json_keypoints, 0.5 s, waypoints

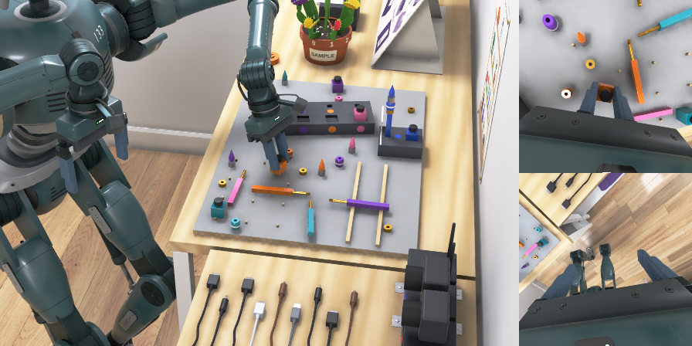R 368 -194 1089, 0 0 -100, 0 -100 0, 110. L 413 282 850, 29 0 -96, 1 -100 1, 27. Base. Camera 1330 -985 1967, -49 64 -59, 80 60 -1
{"right": {"points": [368.6, -194.4, 1208.7, 368.5, -129.5, 1088.7, 368.5, -259.5, 1088.8]}, "left": {"points": [377.4, 282.0, 964.6, 412.8, 258.3, 850.0, 412.3, 305.2, 849.7]}, "base": [0.0, 0.0, 0.000]}

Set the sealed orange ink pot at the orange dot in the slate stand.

{"right": {"points": [368.3, -194.5, 1208.8, 368.2, -129.6, 1088.8, 368.2, -259.6, 1088.9]}, "left": {"points": [377.5, 349.2, 1006.3, 413.7, 348.8, 891.5, 408.5, 368.1, 891.5]}, "base": [-0.3, 0.1, 0.000]}
